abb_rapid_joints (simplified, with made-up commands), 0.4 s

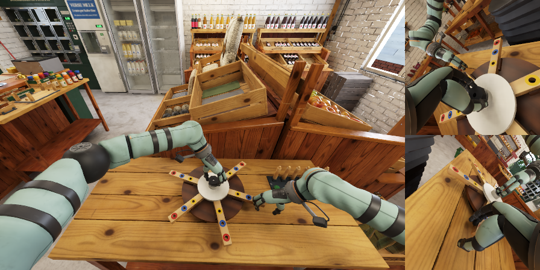R joints 27 68 -34 119 103 -67 -13, 389 -217 891, 0 0 -100, 31 95 0, 42, tips 13 12 105, 17 67 106, 4 67 105. L joints 84 27 -77 69 142 -78 -52, 476 -36 934, 1 -1 -100, 51 86 0, 29, tips 18 -18 104, 17 -60 105, 2 -59 105. Torso joints 271. Base. Head 1 32. Camera 134 0 1412, 79 1 -61, 1 -100 0
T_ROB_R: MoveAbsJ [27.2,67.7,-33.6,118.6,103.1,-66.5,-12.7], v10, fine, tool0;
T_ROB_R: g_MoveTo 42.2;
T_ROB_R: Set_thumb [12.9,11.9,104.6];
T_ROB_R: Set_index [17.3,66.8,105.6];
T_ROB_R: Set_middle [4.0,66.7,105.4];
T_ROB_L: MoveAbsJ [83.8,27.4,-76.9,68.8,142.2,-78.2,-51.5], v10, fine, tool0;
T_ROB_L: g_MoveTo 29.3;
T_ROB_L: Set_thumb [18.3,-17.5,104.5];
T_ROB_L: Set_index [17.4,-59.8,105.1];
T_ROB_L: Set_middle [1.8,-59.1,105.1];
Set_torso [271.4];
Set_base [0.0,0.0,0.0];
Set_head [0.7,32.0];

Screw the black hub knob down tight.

T_ROB_R: MoveAbsJ [27.3,67.7,-33.6,118.8,102.9,-66.6,-12.2], v10, fine, tool0;
T_ROB_R: g_MoveTo 42.5;
T_ROB_R: Set_thumb [13.1,12.0,104.6];
T_ROB_R: Set_index [17.2,66.9,105.6];
T_ROB_R: Set_middle [3.6,66.0,105.4];
T_ROB_L: MoveAbsJ [83.7,24.7,-75.2,63.6,146.1,-86.7,-56.6], v60, fine, tool0;
T_ROB_L: g_MoveTo 14.1;
T_ROB_L: Set_thumb [8.1,-44.7,95.4];
T_ROB_L: Set_index [16.8,-42.1,99.9];
T_ROB_L: Set_middle [3.3,-49.9,102.0];
Set_base [0.0,-0.1,0.0];
